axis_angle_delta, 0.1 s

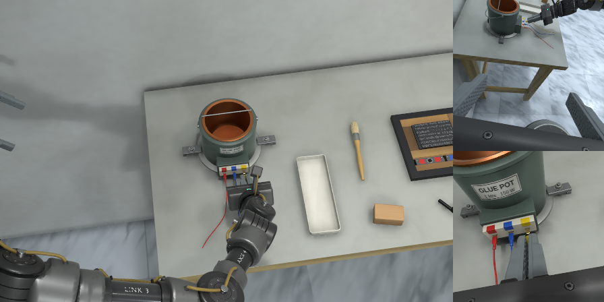R 658 -416 54, 69 47 -55, 57 -82 0, 3. L 418 59 316, 31 -72 -62, -90 -43 4, 110. Camera -135 -824 1567, 47 27 -84, 45 -89 -4

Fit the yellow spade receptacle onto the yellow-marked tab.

right position: 0.3 0.2 0.0; rotation: -0.55 0.79 0.26 3.9; gripper: 0.0
left position: 0.0 0.0 0.0
